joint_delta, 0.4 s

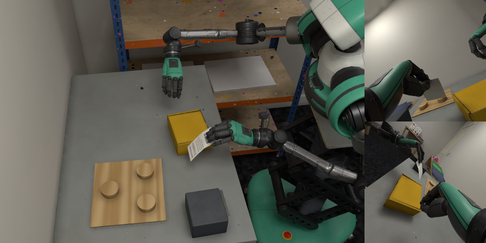R joints 73 31 -50 66 107 -81 -70, 587 -93 136, 3 27 -96, -8 96 27, 0, tips 15 41 124, 21 51 126, 4 50 125, -12 51 122, -27 53 109. L joints -16 12 -20 135 106 25 -103, 474 130 147, 90 -5 -44, -44 -10 -89, 0, tips 15 -42 123, 22 -51 125, 4 -55 125, -12 -56 121, -27 -50 109. Torso joints 221. Base. Camera 583 972 1068, -1 -70 -71, -100 1 0

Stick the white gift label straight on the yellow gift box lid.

R499500500499500500499501t501503500i500497499m500499499r500500500l500500500 L693492297373462698509501t503489495i498508496m499503498r499500500l500500500 B500500500
